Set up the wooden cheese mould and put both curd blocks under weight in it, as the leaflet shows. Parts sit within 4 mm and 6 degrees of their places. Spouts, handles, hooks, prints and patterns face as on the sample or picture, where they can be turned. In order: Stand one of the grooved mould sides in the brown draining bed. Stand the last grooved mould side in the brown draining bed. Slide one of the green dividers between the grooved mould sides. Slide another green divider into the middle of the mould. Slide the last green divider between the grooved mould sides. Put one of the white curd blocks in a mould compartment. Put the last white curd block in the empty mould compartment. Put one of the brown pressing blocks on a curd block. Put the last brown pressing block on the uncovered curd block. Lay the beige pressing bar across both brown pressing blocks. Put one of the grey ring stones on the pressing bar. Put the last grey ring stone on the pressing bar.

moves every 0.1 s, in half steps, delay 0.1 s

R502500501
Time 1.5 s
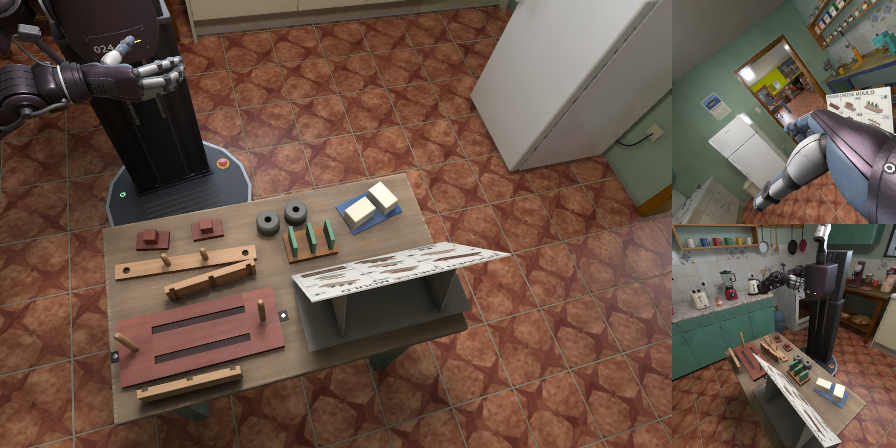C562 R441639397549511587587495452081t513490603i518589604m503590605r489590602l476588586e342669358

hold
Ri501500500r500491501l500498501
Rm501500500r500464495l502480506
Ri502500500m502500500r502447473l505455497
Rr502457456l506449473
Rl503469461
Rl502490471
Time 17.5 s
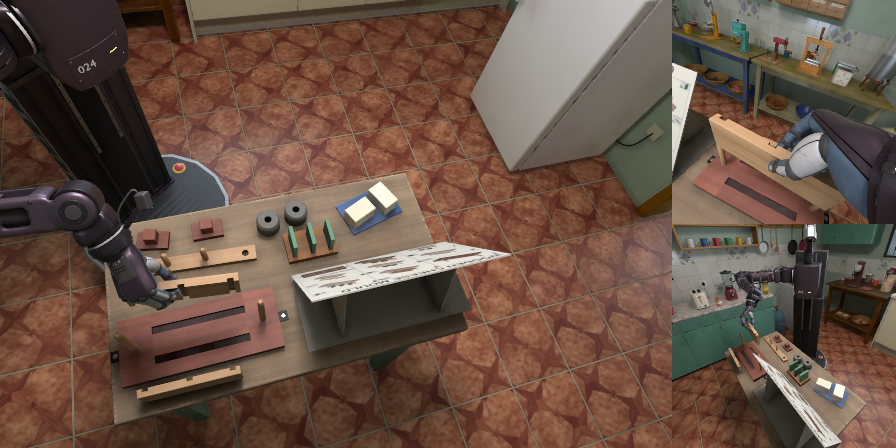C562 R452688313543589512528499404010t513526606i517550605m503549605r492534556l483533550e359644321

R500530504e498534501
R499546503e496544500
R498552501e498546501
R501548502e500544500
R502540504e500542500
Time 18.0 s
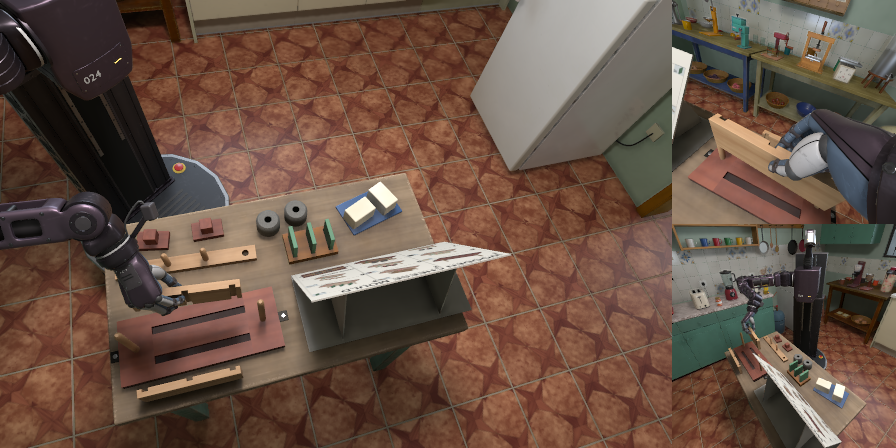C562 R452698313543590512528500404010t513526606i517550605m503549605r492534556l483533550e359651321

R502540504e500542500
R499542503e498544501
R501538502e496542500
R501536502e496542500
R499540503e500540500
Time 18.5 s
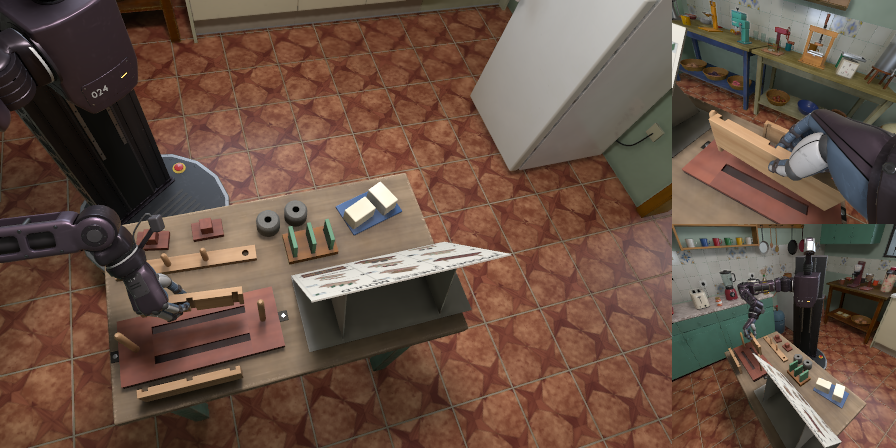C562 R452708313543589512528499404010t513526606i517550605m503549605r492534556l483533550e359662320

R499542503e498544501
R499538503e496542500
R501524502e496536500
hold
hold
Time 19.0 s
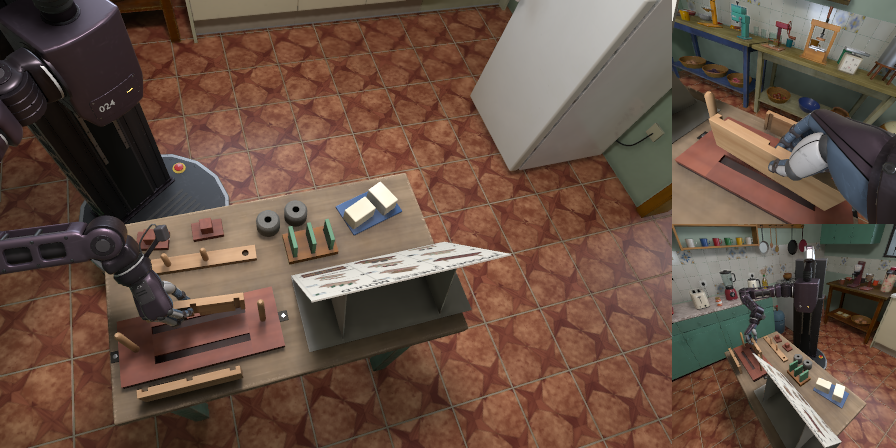C562 R452717313543589512528499404010t513526606i517550605m503549605r492534556l483533550e359672320

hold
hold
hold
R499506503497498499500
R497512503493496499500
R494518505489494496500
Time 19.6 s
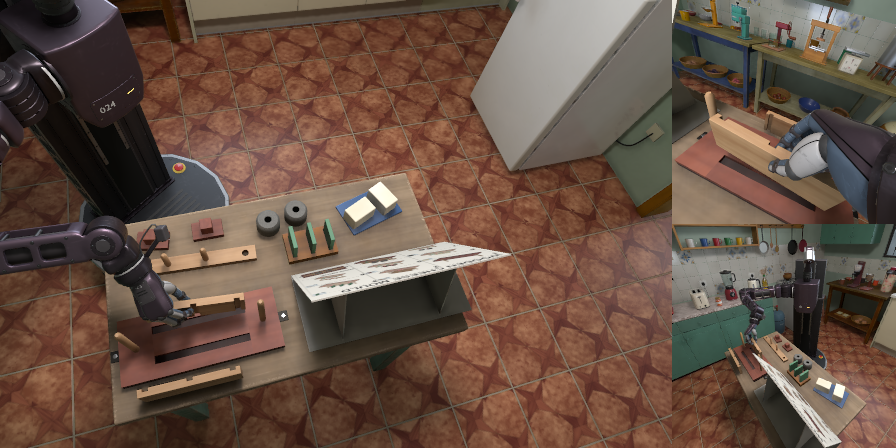C562 R452717313543589512529499404010t513526606i517550605m503549605r492534556l483533550e359673320

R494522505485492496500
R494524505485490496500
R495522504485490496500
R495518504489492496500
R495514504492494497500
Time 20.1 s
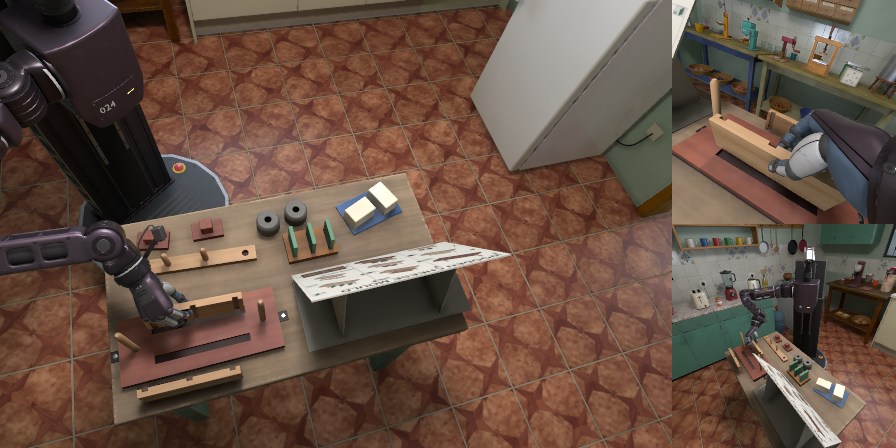C562 R451722314545589505535488407010t513526606i517550605m503549605r492534556l483533550e357676321

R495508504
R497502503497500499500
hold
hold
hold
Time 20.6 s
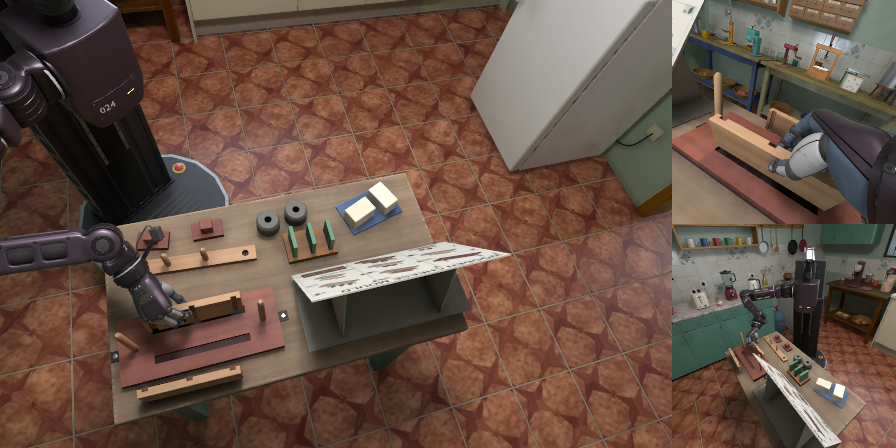C562 R450724314546589503537484408010t513526606i517550605m503549605r492534556l483533550e355677321

hold
R501510502
R503520501497498499500
R503522501
R503512501499500498500
R502506504
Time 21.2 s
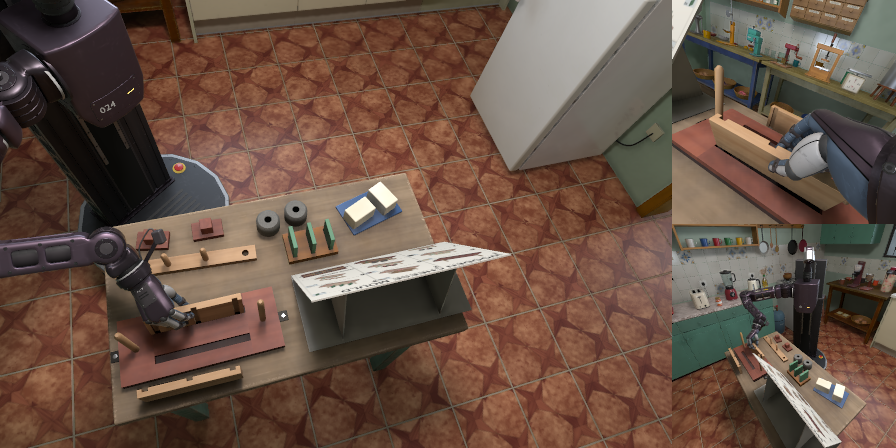C562 R450728314547588502537483409010t513526606i517550605m503549605r492534556l483533550e356678321

R503502505
R503502505499500498500
R501502506501500497500
R503502501509500500500
R504504494520500504500
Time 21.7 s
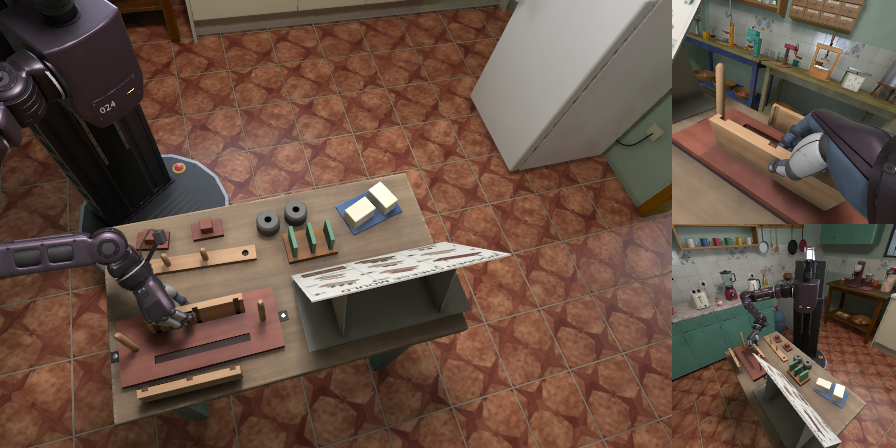C562 R451729314548588503537483409010t513526606i517550605m503549605r492534556l483533550e356679321

R506504489522500505500
R507504490520500506500t499506498i502499500m500501500
R506506493515500504500t499509496i503498500
R502506495t500513495m501501500
R499504498503500501500t501515494i501495499
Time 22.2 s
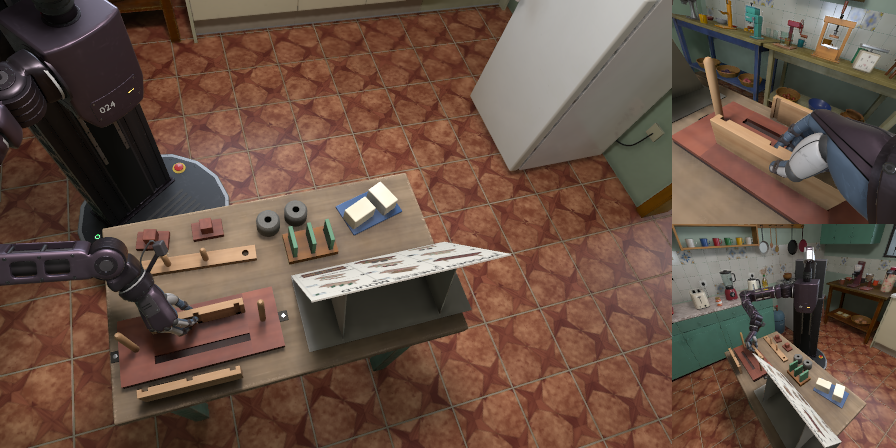C562 R452730312544588516537499407011t511527605i519551606m503551606r492534556l483533550e357678321

R498502501t502515495i498492499m501496499
Rt502516496i497490498m500492498
hold
Rt499500501
Ri499495499m500496499
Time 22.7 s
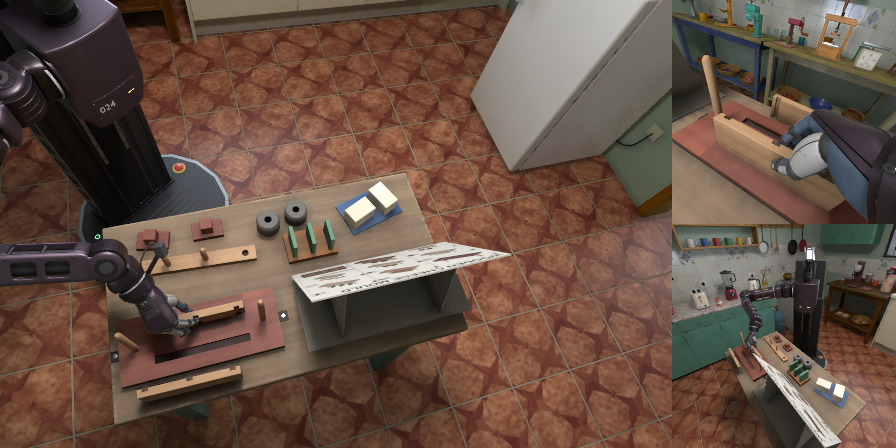C562 R452731312544588517537499407010t511529605i519551607m503552607r492534556l483533550e357678321

R500504500t501502499i501501500m500501500
Rt501502498i501505500m500505500
Rt501499498i500507500m500507500
R499500503t500492499i499514499m500511500
R499498503t501485499i500515499m501512499
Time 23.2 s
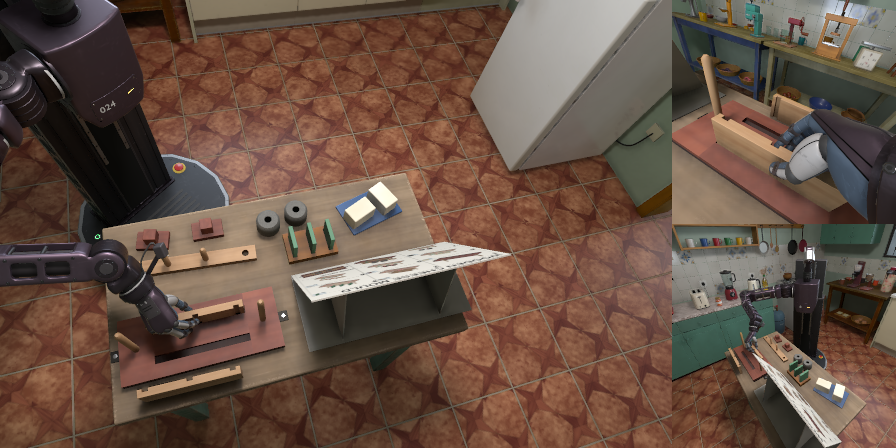C562 R451731312544588517537499407018t512524604i519555607m503556606r492534555l483533550e357678321

R501490502t501488500i501510499
R501478502t501495500i501503499m501504499
R505464487m501501500
R509458463500504500500
R517468433501508502500
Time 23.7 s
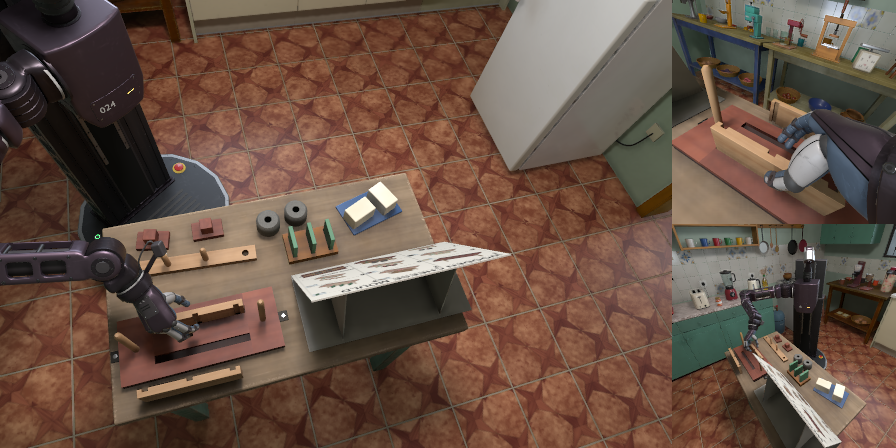C562 R452727311544588517537500407040t512513604i519566605m505566605r492534556l483533550e357676321

R523488410499512503500e535488495
R526502400499514503500
R526510400499514503500
R522510415498512501500
R515508438
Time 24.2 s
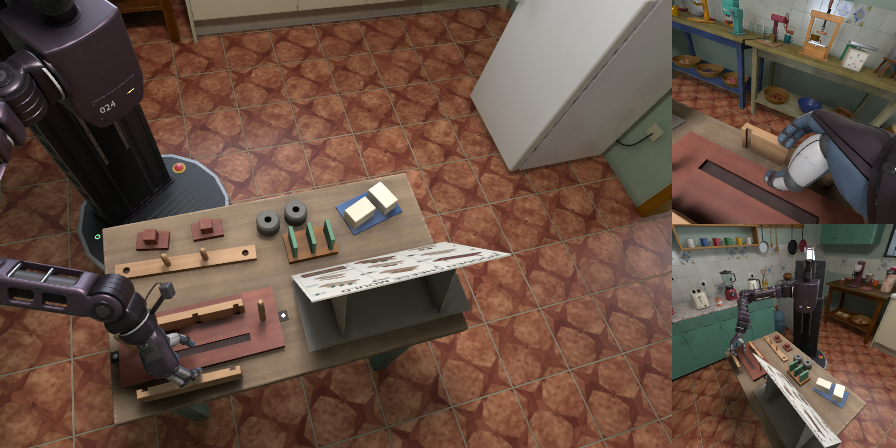C562 R457725288544589513527501404040t513513604i519566605m505566605r492534556l483533550e365674320

R507504464498504501500
R504500485
hold
R501498502
hold
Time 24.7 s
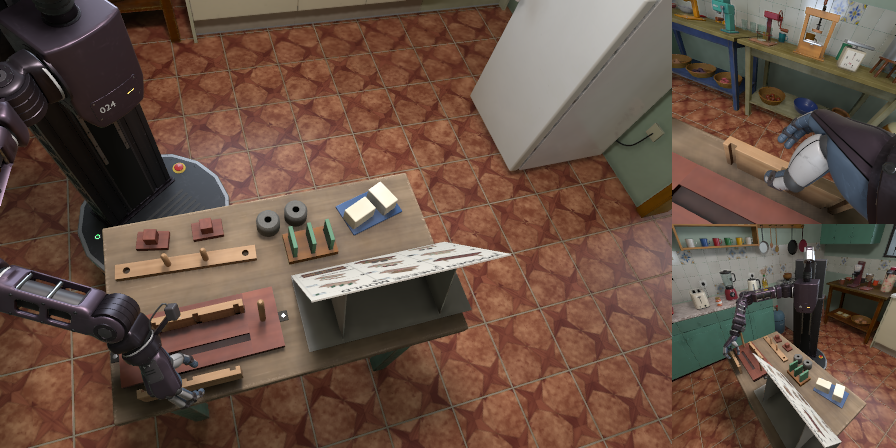C562 R459726281544589511525500403040t513513604i519566605m505566605r492534556l483533550e370675320

R499502503t500506500i500494500m500494500
R499516503t500503500i500499500m500498499
R501530502t501514498i500493499m500493498r500500498l500500499
R501536502t500503500i500496500m500495500r500500499l499500500
R501532502t500502501m500497501r500500501
R499520503t499500501i500497501m500497501r500500501
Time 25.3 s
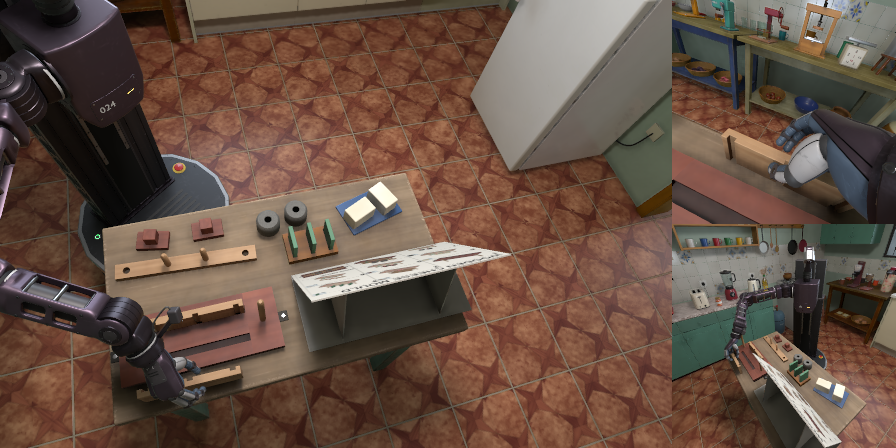C562 R459731281544589512525500403024t513522604i520559605m505558605r492534555l482533550e371677320

Rt500502500i500499500m500499500l501500500
Rt501516495i499492498m500491497r500500498l501500499
Rt503527490i499486496m500486495r500500497l501500498
hold
Rt498501502i498494500m498493501
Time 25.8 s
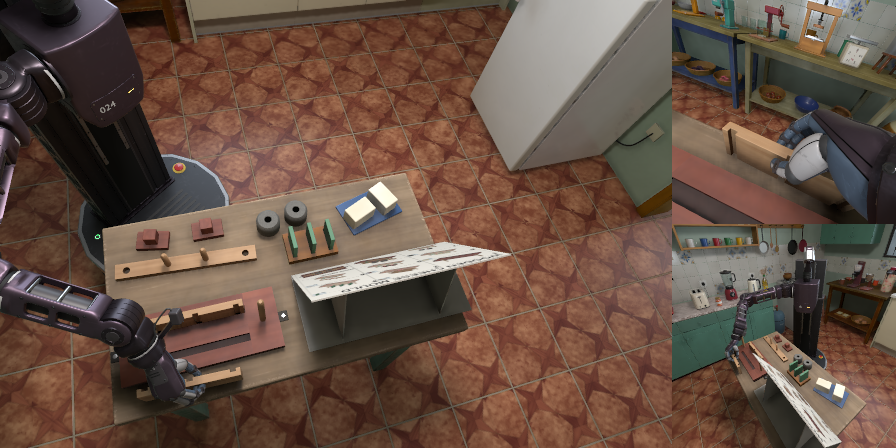C562 R459733281544589511525500403010t513529603i519552604m506552604r492534553l482533549e371678320

Rt498502503i497494500
Rt498504502m498493500
R499502503500498500500t499508500i498493499m499492499
Rt500513497i499493499m499492498
Rt500515495
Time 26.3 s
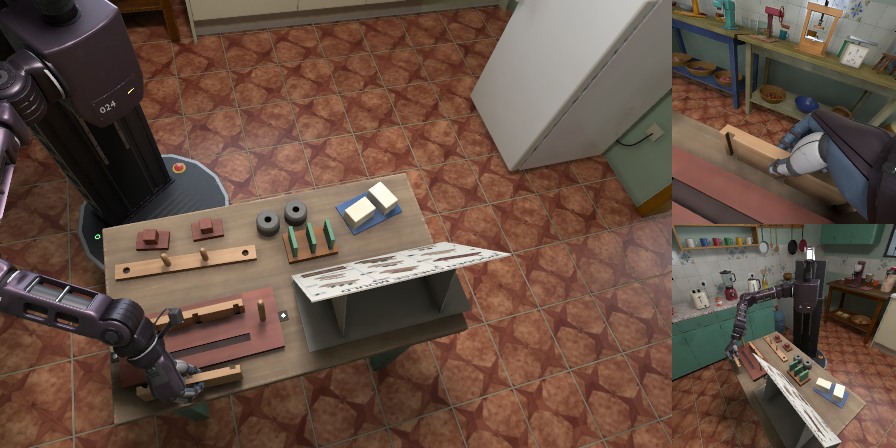C562 R459733281544589512526500403011t511525607i516549605m502549607r492534553l482533548e371678320

hold
hold
hold
hold
R499490503
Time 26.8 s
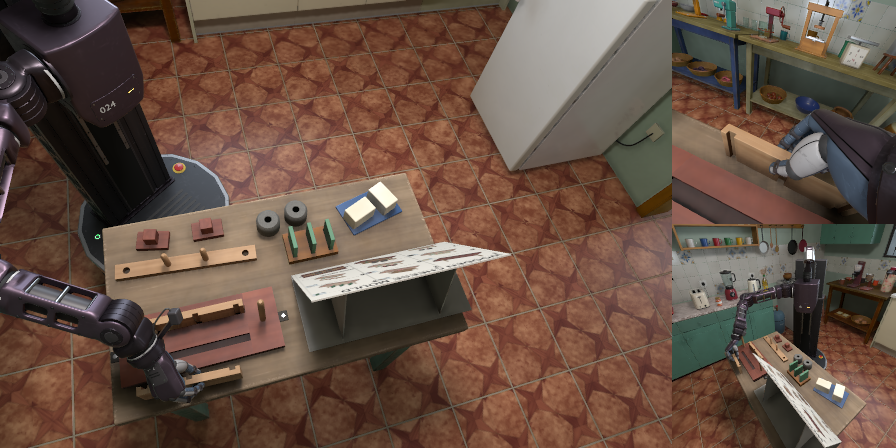C562 R459733281544589512526500403011t511525606i516549606m501548607r492534553l482533548e371678320

R500480504
R501462517497500497500
R503454536492498497500
R506454561486496498500
R509462577483494497500
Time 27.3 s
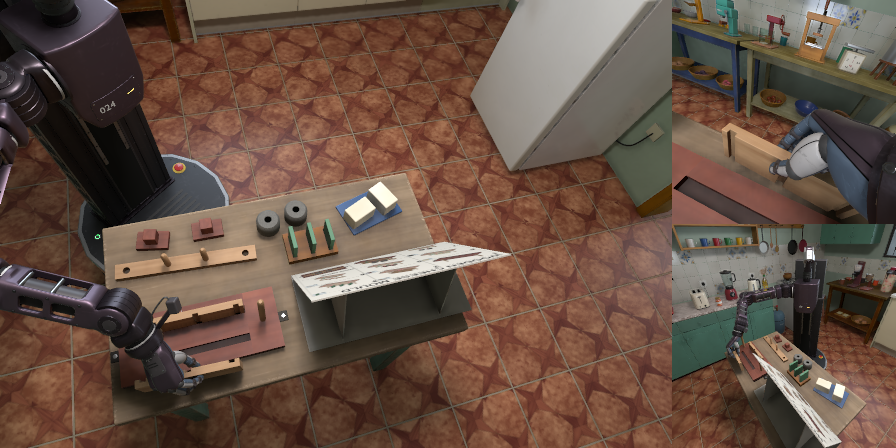C562 R459728284545589510526498404011t511525606i516549606m501548607r492534553l482533548e369676320

R510476579484494494500
R508488569487496495500
R504502547492498497500e500502500
R503510530495498498500
R501510513
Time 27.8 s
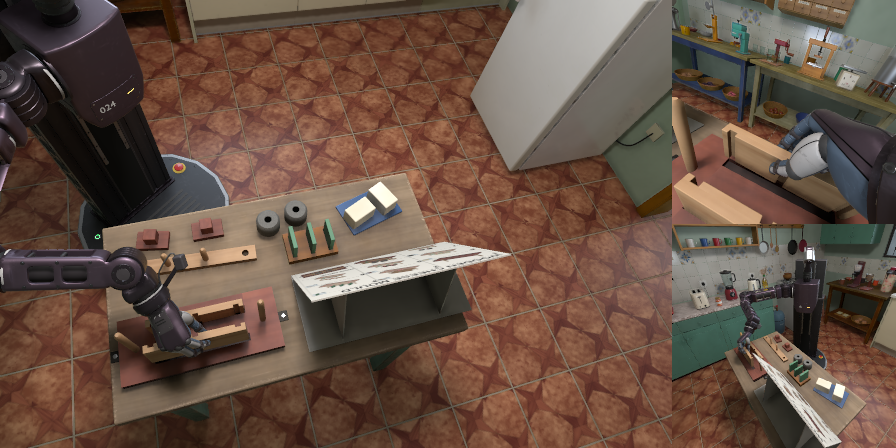C562 R461723300547588501529485406011t511525606i516549606m501548607r492534553l482533548e367676320

hold
hold
hold
R502500504497500499500
R502500504493498499500
R503502505490498498500
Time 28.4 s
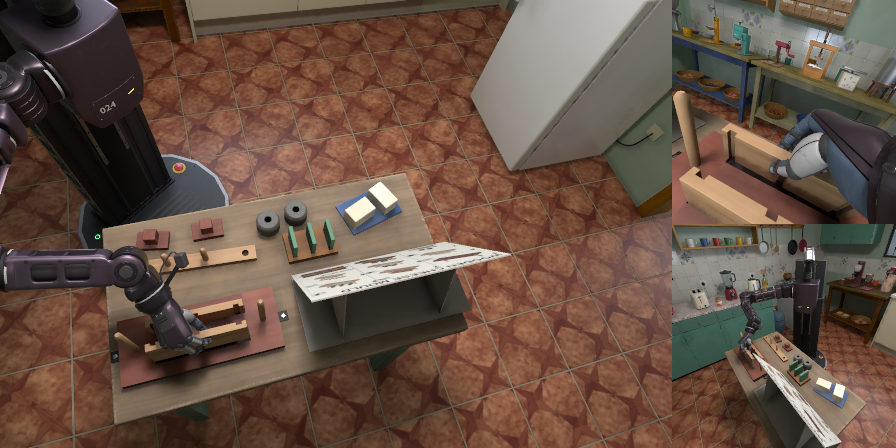C562 R462724301548588500530483406011t511525606i516549606m501548607r492534553l482533548e367677320

R500502504490500498500
R500508504
R499514503
R499514503
R498510501
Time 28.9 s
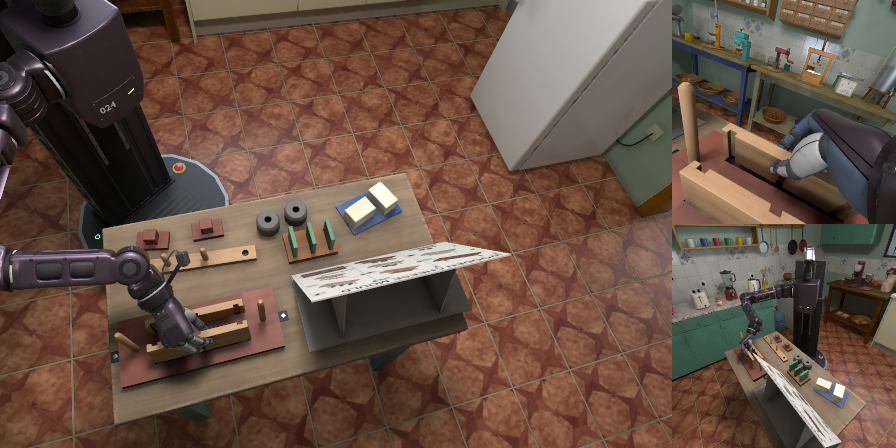C562 R462726301549587495530478407011t511525606i516549606m501548607r492534553l482533548e367679320

R498504501
R496502502499500503500
R495502504
R496502506500500504500
R500502500509500505500
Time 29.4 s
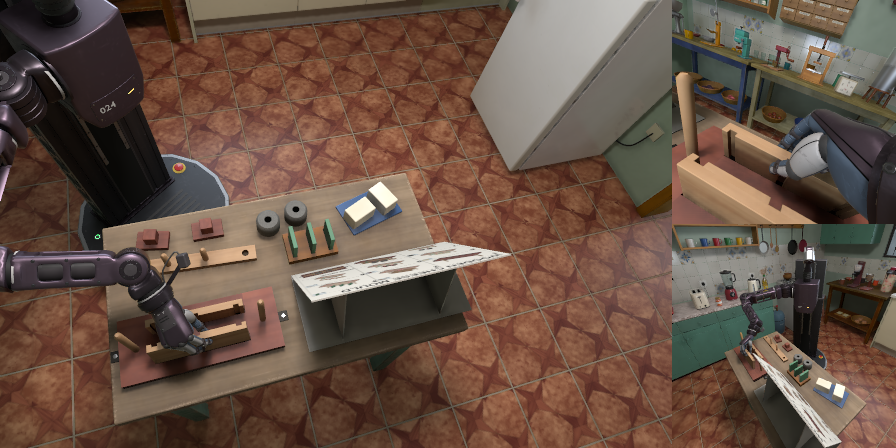C562 R461728301548588495530479407011t511525606i516549606m501548607r492534553l482533548e367679320

R503502492516500506500
R503504488520500506500
R501504488520498506500
R503504492515500504500
R503504497510500502500
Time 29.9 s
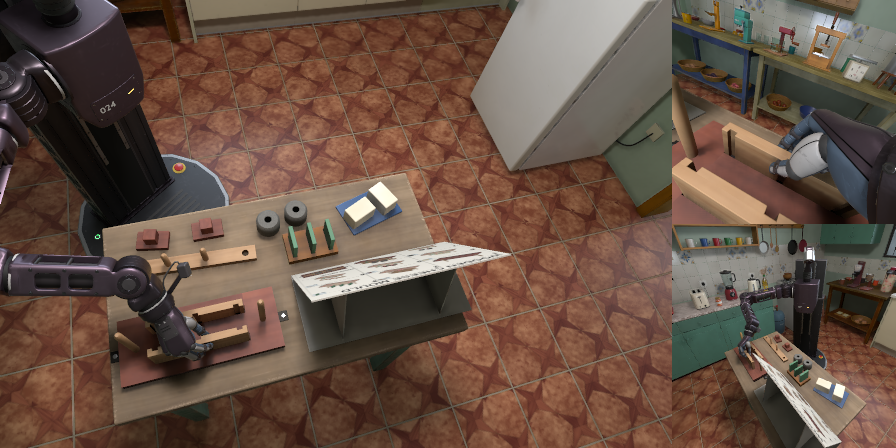C562 R461730299544590508531493405011t511525606i516549606m501548607r492534553l482533548e368678320

hold
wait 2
R499500503t499504498i501500499m501500498
Rt500501500i501500500m501500500
Rt500499500i500501500m500501500
Rt500497500i499502500m499502500
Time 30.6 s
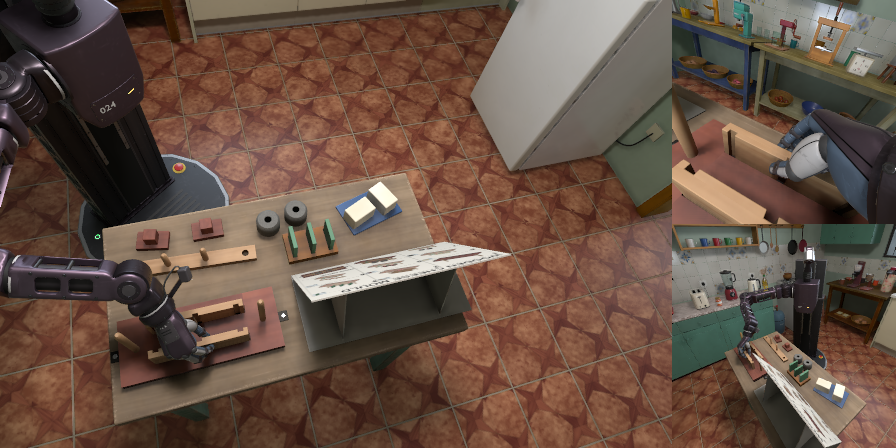C562 R462730299543590510531496405013t511525606i516550606m501550607r492534553l482533548e369678320

R500498500t500495500i499504500m498504500
R500494500t501488498i500514499m500514499r500500501l500500501
R501480502t501492499i502511500m502512499r500500502
R502462504498498501500t501496499i503507500m503508499
R507436510497490508500t501500500i503501500m503502500l500500501
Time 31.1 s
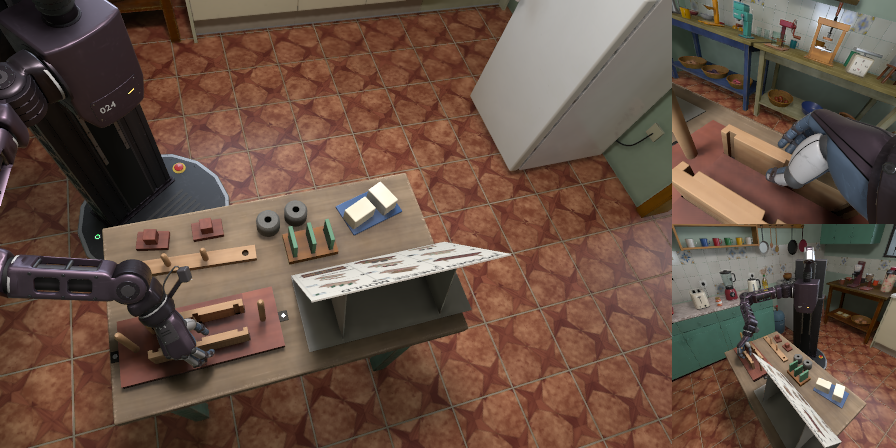C562 R462729299543590510531496405034t512515605i516561606m501561606r492534554l482533549e369677320

R515418519495480513500t501501500m503500500r500500501l500500501
R529420535493472519500i502500500
R539432546490468522500t500501500e546452503
R547450553489466523500
R549462559486464522500
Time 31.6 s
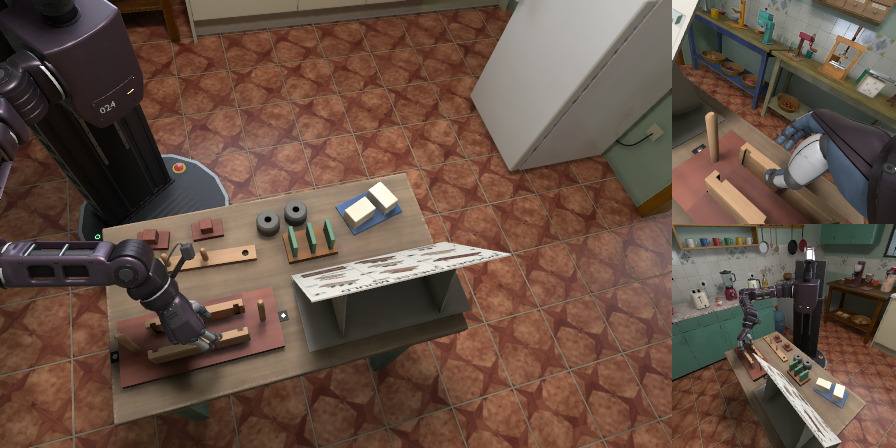C562 R465715303533594512544496410035t513515605i520562606m505563606r492534555l482533550e373668320

R547474560485464520500
R547478560485466520500
R546484558484466518500
R546488556484466518500
R544492557482466517500
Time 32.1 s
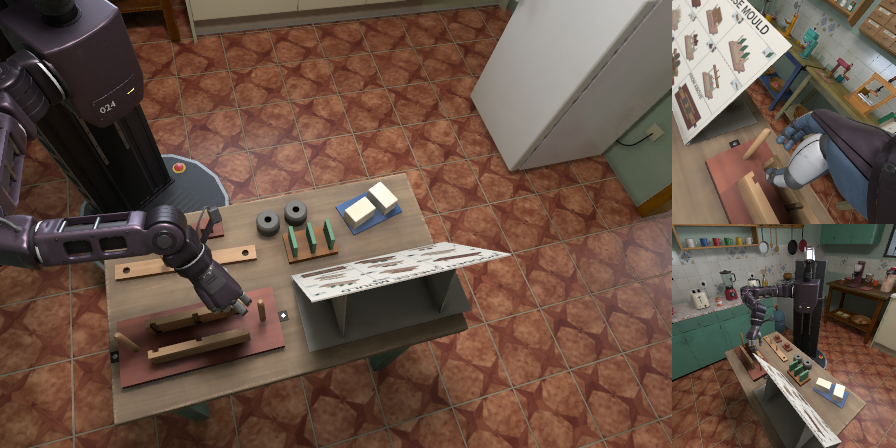C562 R477707318511599506571497430034t513516605i520563606m505563606r492534555l482533550e388661323

R544494557481466515500
R542496558480464514500
R541498556479466512500
R541498556479466512500
R542500558478466510500
